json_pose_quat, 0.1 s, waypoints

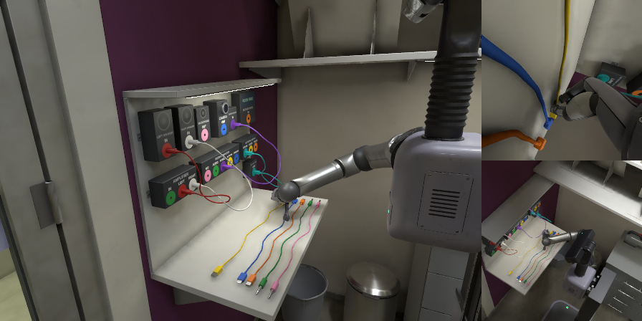R 483 -391 10, -21 -76 -62, 96 -27 0, 0, tips 12 31 104, 13 46 106, 5 36 61, -8 34 54. Base. Camera 164 662 534, 42 -86 -30, -90 -43 -4
{"arm": {"position": [0.483, -0.391, 0.010], "rotation": [0.265, 0.717, 0.542, -0.349], "gripper": 0.000, "thumb": [0.012, 0.031, 0.104], "index": [0.013, 0.046, 0.106], "middle": [0.005, 0.036, 0.061], "ring": [-0.008, 0.034, 0.054]}, "base": [0.000, 0.000, 0.000]}

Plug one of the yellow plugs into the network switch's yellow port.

{"arm": {"position": [0.483, -0.391, 0.029], "rotation": [0.266, 0.714, 0.546, -0.349], "thumb": [0.013, 0.040, 0.102], "index": [0.015, 0.034, 0.102], "middle": [0.005, 0.036, 0.057], "ring": [-0.008, 0.034, 0.051]}, "base": [0.000, -0.001, 0.000]}
